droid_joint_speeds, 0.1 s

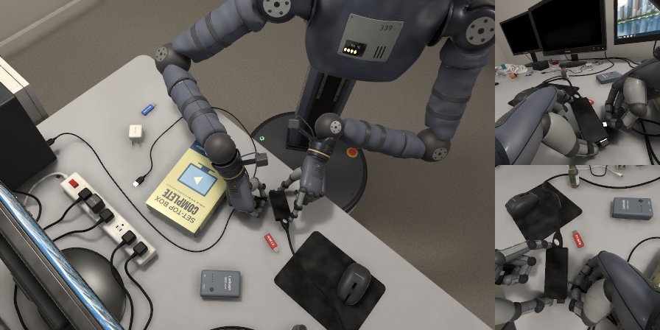R joints 13 50 -27 115 -115 67 -130, 425 -177 17, -35 56 -75, 92 4 -40, 0, tips 17 34 108, 19 54 108, 7 44 65, -10 42 58, -21 41 53. L joints 25 9 -77 111 -30 -79 99, 428 -120 35, 38 -44 -81, -92 -21 -32, 57, tips 21 -1 125, 11 -102 122, 7 -45 63, -10 -43 56, -22 -42 51. Torso joints 619. Base. Camera 880 -230 1028, -48 0 -88, -14 99 7

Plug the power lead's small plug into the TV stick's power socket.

[0.08, -0.07, -0.05, -0.06, -0.03, 0.03, 0.00, 1.00, 0.000, 0.000, 0.000, 0.000, 0.000, 0.000, 0.000, 0.000, 0.000, 0.000, 0.000, 0.000, 0.000, 0.000, 0.000, 0.00, 0.00, 0.00, 0.00, 0.00, 0.00, 0.00, 0.56, -0.023, 0.004, 0.002, 0.000, 0.000, 0.000, 0.000, 0.000, 0.000, 0.000, 0.000, 0.000, 0.000, 0.000, 0.000, 0.000, 0.000, 0.000, 0.00]
